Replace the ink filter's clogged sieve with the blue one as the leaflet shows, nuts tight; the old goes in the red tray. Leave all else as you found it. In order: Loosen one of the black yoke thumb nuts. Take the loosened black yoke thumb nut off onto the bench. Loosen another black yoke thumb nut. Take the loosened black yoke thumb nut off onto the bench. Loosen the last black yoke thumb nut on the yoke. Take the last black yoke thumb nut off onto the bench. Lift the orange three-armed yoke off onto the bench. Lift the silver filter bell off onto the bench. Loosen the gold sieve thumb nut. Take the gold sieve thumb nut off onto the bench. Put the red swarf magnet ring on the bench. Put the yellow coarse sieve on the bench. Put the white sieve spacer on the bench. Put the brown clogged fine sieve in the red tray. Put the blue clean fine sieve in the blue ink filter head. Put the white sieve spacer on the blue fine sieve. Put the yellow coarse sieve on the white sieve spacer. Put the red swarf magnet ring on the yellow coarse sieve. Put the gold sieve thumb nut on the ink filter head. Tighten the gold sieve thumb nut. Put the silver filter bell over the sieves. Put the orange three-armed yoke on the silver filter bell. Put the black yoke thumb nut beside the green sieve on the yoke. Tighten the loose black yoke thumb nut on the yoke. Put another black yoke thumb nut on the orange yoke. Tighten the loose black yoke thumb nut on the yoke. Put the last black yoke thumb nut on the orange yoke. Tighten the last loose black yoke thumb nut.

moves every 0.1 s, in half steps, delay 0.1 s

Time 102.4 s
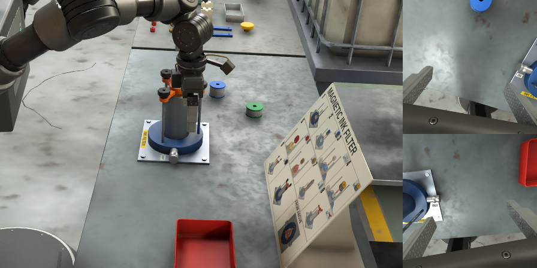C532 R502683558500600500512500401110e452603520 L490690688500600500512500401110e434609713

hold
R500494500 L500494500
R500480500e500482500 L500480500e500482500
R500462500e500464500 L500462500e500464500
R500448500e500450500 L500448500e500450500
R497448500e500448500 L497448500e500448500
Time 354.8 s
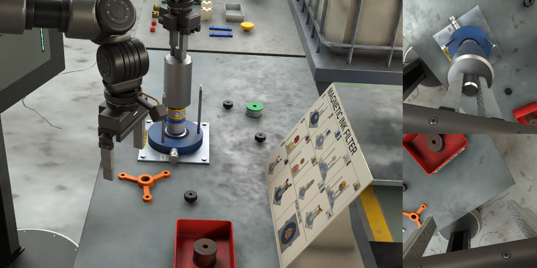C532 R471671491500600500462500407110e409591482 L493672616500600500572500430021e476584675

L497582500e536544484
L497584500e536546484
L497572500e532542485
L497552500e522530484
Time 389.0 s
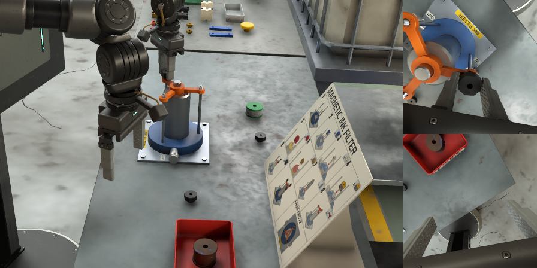C532 R471671491500600500462500407110e409591482 L485692630500600500458500591033e485601688

L499500502500636500500e500500500
L499500502500634500500
L499500502500634500500
L499500502500636500500e498500499
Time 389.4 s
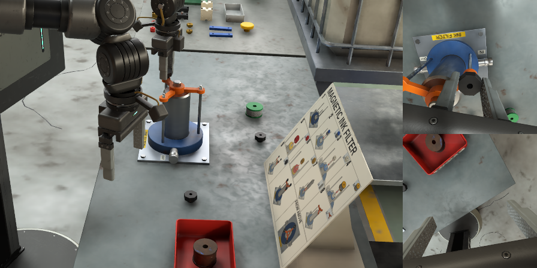C532 R471671491500600500462500408110e409591482 L485692630500600500545500589033e485601688

L499500502500636500500
L499500502500636500500
L499500502500636500500e500500500
L499500502500636500500
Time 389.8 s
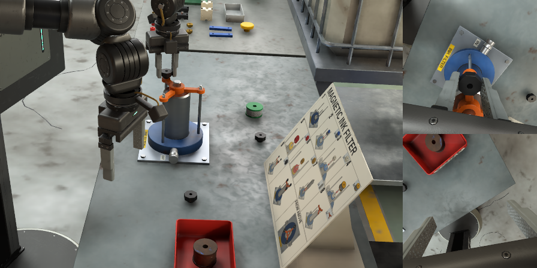C532 R471671491500600500462500408110e409591482 L485692630500600500598500520033e485602689

L499500502500636500500
L499500502500636500500e500500500
L499500502501636498500
L500500500501636498500
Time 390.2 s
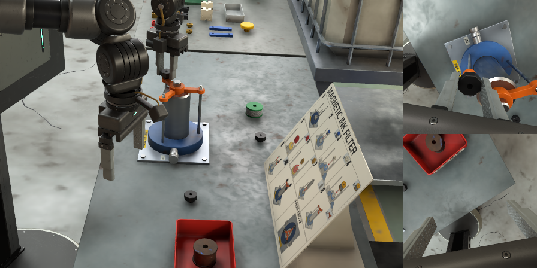C532 R471671491500600500462500407110e409591482 L485692630500600500577500436033e485602689

L500500500500636500500e500500500
L500500500500634500500
L500500500500610500500
L500500500500560500500
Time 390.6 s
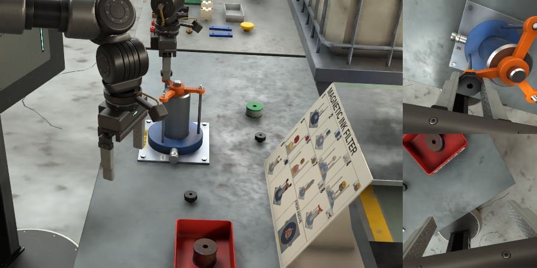C532 R471671491500600500462500407110e409591482 L485692630500600500498500400033e485602688

hold
hold
L500500500500500500500
L500500500500500500510
L500500500500500500507
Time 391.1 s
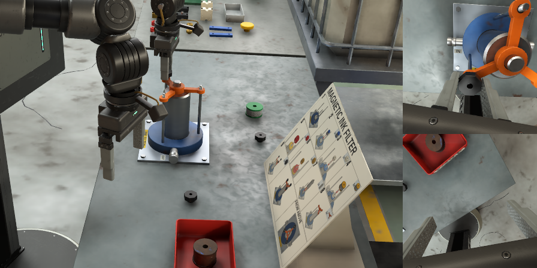C532 R471670491500600500462500407110e409591482 L485692630500600500482500402033e486602689

hold
hold
L500498500500492500500
L499498502500452500500e497496500
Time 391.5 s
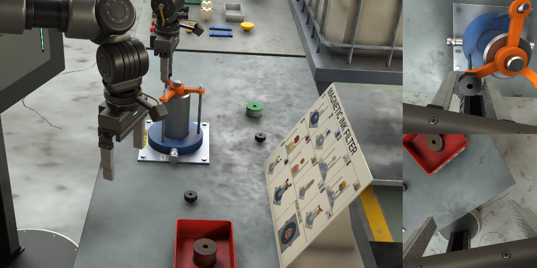C532 R471671491500600500462500407110e409591482 L485692630500600500482500402040e486602688

L500500500500406500500
L500500500500378500500e498496499
L500500500500368500500
L500500500500368500500
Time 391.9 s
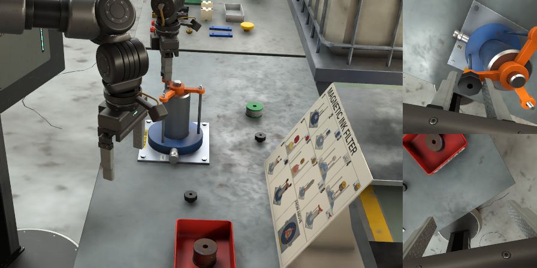C532 R471670491500600500462500407110e409591482 L485692630500600500531500405040e485602688

L499500502500368500500e499498502
L500500500500368500500
L500498500500368500500
L500500500500368500500e498498499
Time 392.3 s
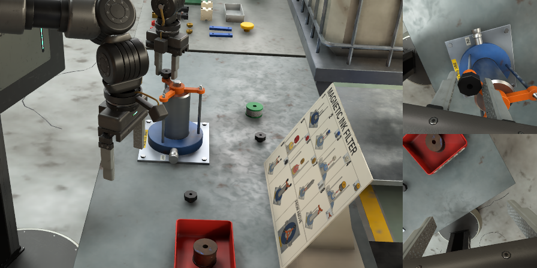C532 R471670491500600500462500407110e409591482 L485692631500600500593500463040e485601688

L500500500500368500500
L500500500500368500500
L500500500500368500500e498498499
L499500502501366498500
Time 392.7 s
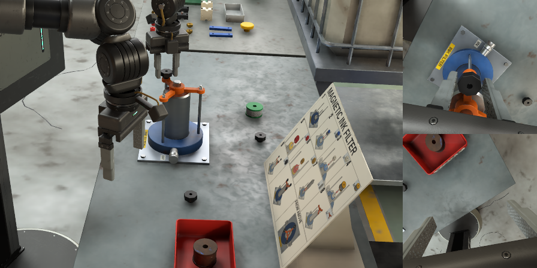C532 R471671491500600500462500407110e409591482 L485692630499600500588500547040e485602688

L500500500501366498500
L498498499500368500500e500500500
L500500500500370500500
L500500500500370500500e497496500
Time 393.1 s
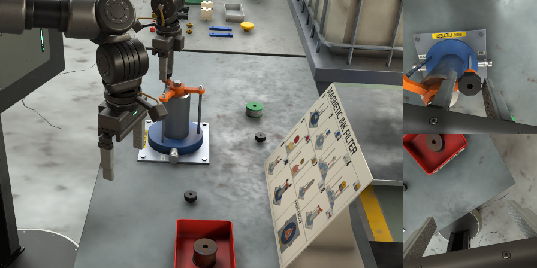C532 R471670491500600500462500407110e409591482 L485692630500600500519500598040e485601688

L500500500500368500500
L500498500500366500500
L500500500500368500500e500498500
L499500502500368500500
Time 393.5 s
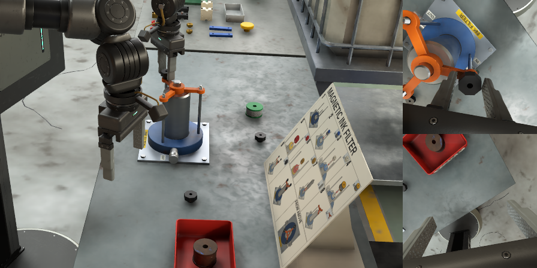C532 R471671491500600500462500408110e409591483 L485692630500600500438500578040e485601688

L499500502500368500500
L498500499500368500500e498498499
L500500500500368500500
L500500500500368500500
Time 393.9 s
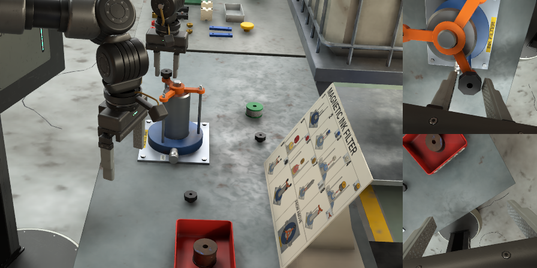C532 R471671491500600500462500407110e409591482 L485692631500600500400500503040e485601689

L500500500500376500500e500498500
L500500500500416500500
hold
hold
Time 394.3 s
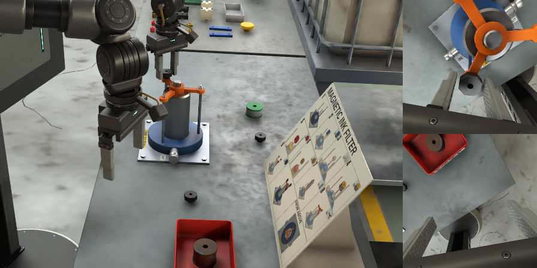C532 R471670491500600500462500407110e409591482 L485692631500600500427500432040e485600688

hold
L500500500500500500460
hold
hold
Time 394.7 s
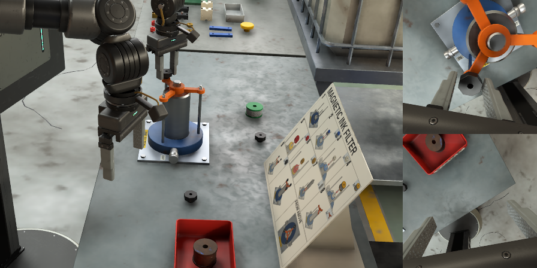C532 R471671491500600500462500407110e409591482 L485692631500600500429500429036e485600688

hold
L500500500500508500500
L500500500500548500500
L500500500500594500500
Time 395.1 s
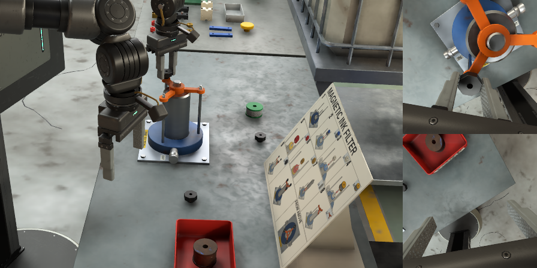C532 R471670491500600500462500407110e409591482 L485692630500600500428500430032e485601688

L500500500500622500500e500500500
L500500500500630500500
L500500500500630500500
L500500500500632500500e500500500
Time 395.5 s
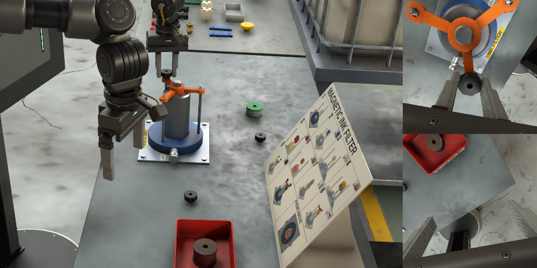C532 R471670491500600500462500407110e409591482 L485692630500600500400500493032e485601688

L500500500500630500500
L500500500500630500500
L500500500500630500500e500498500
L500500500500632500500
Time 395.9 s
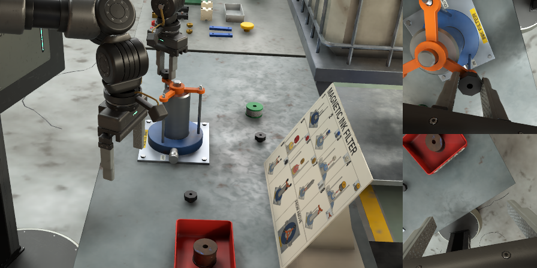C532 R471671491500600500462500407110e409591482 L485692630500600500429500571032e485601688

L500500500500632500500
L500500500500630500500e500500500
L500500500500630500500
L500500500500630500500
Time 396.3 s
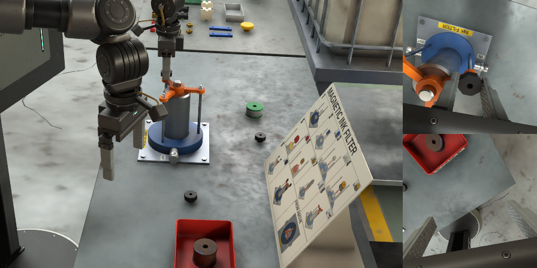C532 R471671491500600500462500407110e409591482 L485692630500600500509500600032e485601688

L500500500500632500500e499500502
L500500500500630500500
L500500500500630500500
L500500500500630500500e500500500
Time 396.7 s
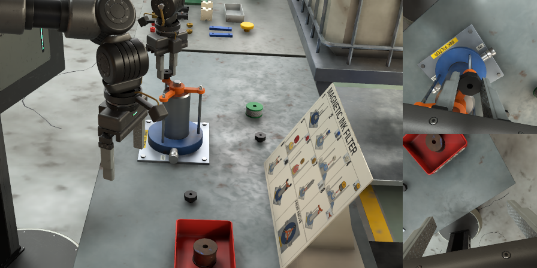C532 R471671491500600500462500407110e409591482 L485692630500600500581500558032e485601688

L500500500500632500500
L500500500500628500500
L500500500500614500500e500500500
L500500500500600500500
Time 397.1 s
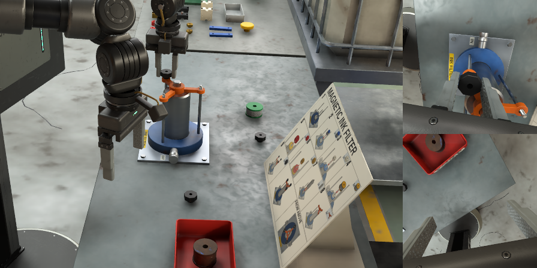C532 R471670491500600500462500408110e409591483 L485692630500600500597500476032e485602688

L500500500500590500500
L500500500500588500500
L500500500500588500500e500498500
L500500500500582500500
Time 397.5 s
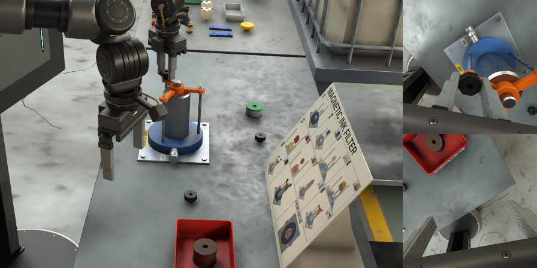C532 R471670491500600500462500407110e409591483 L485692630500600500564500423032e485602688

L500500500500556500500
hold
hold
hold
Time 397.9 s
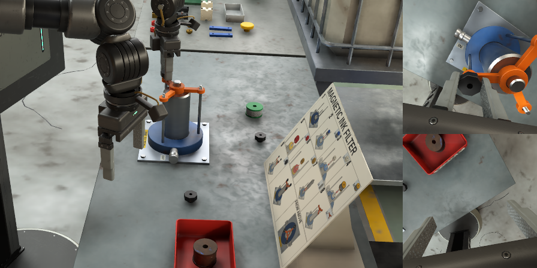C532 R471671491500600500462500407110e409591482 L485692630500600500530500405032e486602688

L500500500500500500511
hold
hold
hold
L499496502
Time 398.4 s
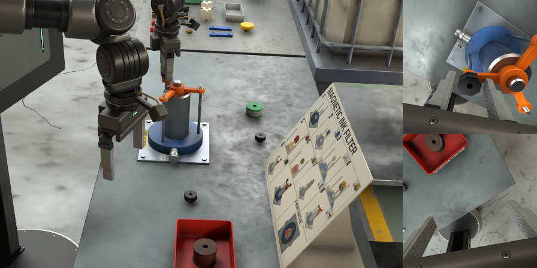C532 R471671491500600500462500407110e409591482 L485692630500600500530500405043e486602688

L499474502500498500500
L504448501500490500500
L528426495500456500500
L555424492500420500500e474460496
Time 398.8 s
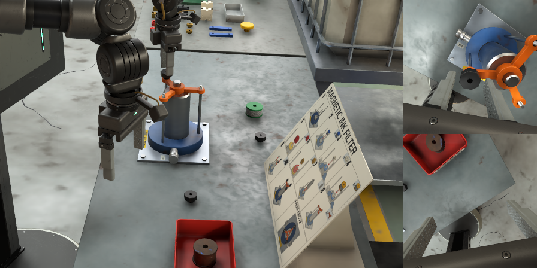C532 R471671491500600500462500407110e409591482 L486686631500600500534500406043e484600689

L596450488500396500500e484462476
L627482486500392500500e504484456
L641516485500392500500
L644538485501390498500
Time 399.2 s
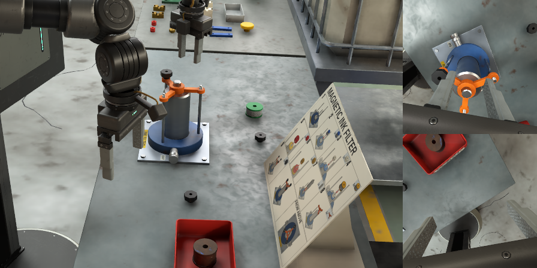C532 R471670491500600500462500408110e409591482 L504677628499600500585500447043e481594686

L638556485501390498500
L631568487501392498500
L623580488500392497500
L615590487500392497500
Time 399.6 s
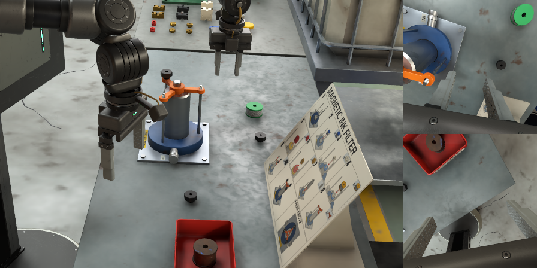C532 R471670491500600500462500407110e409591482 L530688626499600500599501517043e490603673

L606604489500392497500
L594616490501392498500
L576628492503392497500
L556630494503394497500
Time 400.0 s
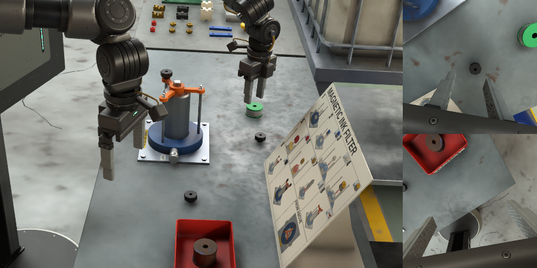C532 R471671491500600500462500407110e409591482 L550707624499600500563501578043e498621658

L532614496500408497500
L515588498500426497500
L504550498500456497500
hold
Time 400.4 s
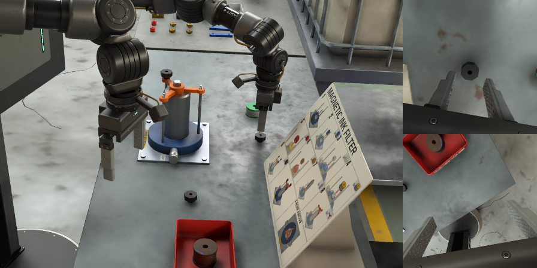C532 R471671491500600500462500407110e409591482 L556727623500600500511500599043e501641648

hold
hold
L500518500
L500538503
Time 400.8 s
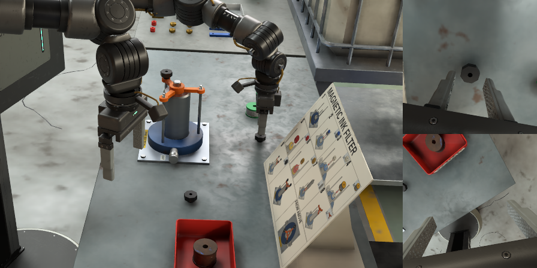C532 R471670491500600500462500407110e409591482 L556728623500600500507500600043e501643648

L499550502
L500544500
L500526500
L500510500500500500460
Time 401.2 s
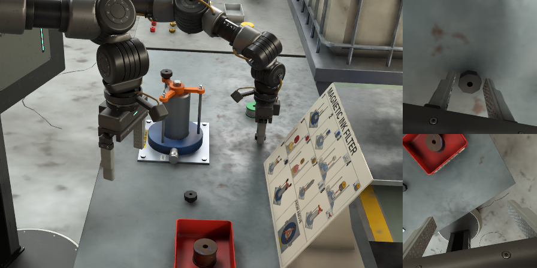C532 R471671491500600500462500407110e409591482 L556737623500600500507500600043e501648647

L500500500500500500460
L500500500500500500460
L500500500500500500467
L500496500500496500500
